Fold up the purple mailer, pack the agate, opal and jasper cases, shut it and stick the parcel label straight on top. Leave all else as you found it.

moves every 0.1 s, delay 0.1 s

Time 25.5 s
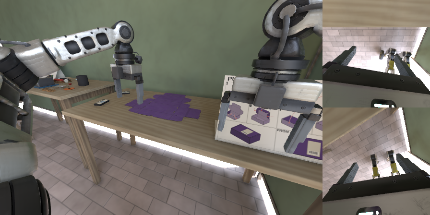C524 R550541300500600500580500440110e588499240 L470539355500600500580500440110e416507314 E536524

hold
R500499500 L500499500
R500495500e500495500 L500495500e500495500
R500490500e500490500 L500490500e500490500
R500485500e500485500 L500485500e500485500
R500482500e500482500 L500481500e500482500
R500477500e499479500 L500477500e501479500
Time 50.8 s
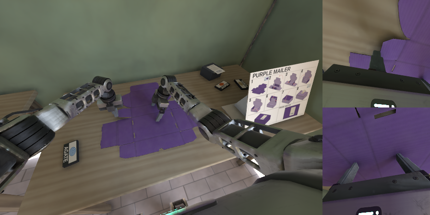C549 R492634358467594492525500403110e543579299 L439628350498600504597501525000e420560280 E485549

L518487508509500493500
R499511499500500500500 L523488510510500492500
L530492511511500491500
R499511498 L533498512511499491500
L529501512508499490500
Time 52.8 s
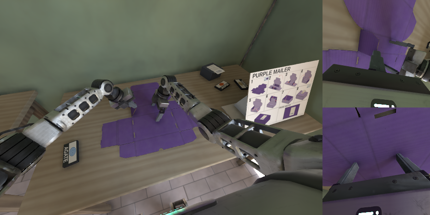C549 R492634358467594492524500403110e543579299 L466615354539586532586453521000e412568271 E485549

L512499460500509503500
L516503459500517506500
L519505458500527510500
L520505459501535513500
L520505460501538514500e502492509
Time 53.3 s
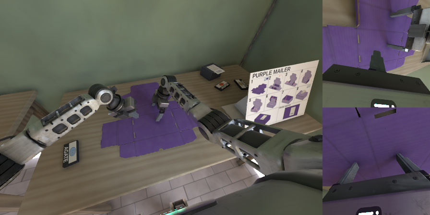C549 R492634358467594492524500403110e543579299 L474615331537591521593464492000e406569266 E485549

L520505460501539514500e505491512
L519505460501539514500e509492513
L519505460501539514500
L519505461501538514500
L518505462501537514500
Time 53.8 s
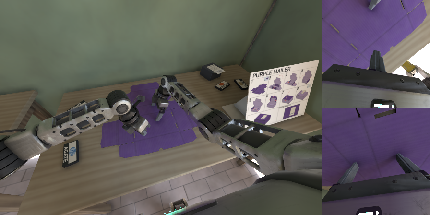C549 R492634358467594492524500403110e543579299 L484617309519598503569489428000e412565273 E485549

L515508466501534513500
L513513473501528510500
L509523483500518506500
L504530492500509504500
L501528497500504502500
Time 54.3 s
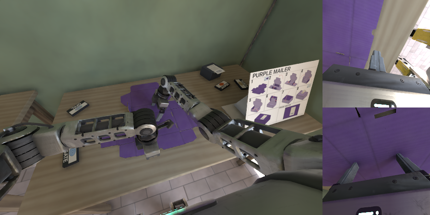C549 R492634358467594492524500403110e543579299 L491625294500600500526500404000e421566276 E485549

L501521500
L500516501
L499513501
L499511501
L500509501
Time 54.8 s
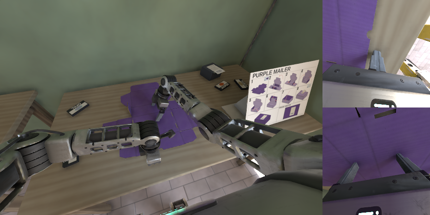C549 R492634358467594492524500403110e543579299 L491635293499600500524500403000e422570274 E485549

L500505501
hold
hold
R499513498 L498503509
R499516498 L496502516
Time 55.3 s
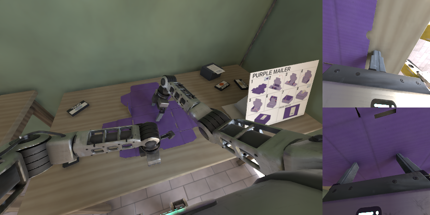C549 R492634358467594492524500403110e543578299 L491636294500600500524500403000e423570275 E485549

L495502518
L497502511500500500500
L498501506
L498499506
L498497506
